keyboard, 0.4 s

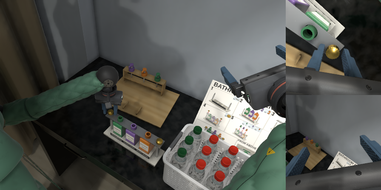R 253 267 380, -3 21 98, 89 -43 12, 110. L -113 756 642, 0 100 -1, -99 0 12, 38. Base. Camera 896, 3 71 71, 100 -5 0

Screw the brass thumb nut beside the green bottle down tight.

L> q3 x38
